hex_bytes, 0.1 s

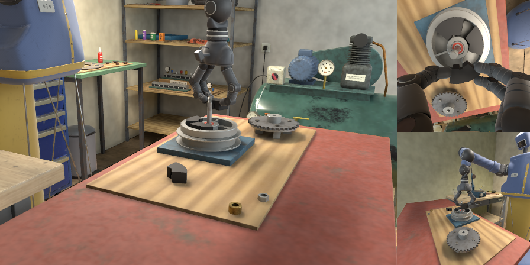R 54 241 1097, 0 100 0, -69 0 72, 44, tips 0 -35 160, 15 30 160, -15 32 160. Camera 374, 1 29 96, 100 -3 0

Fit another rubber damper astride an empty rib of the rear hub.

7FE80083D8008007FFCFE800800800800800800800800800
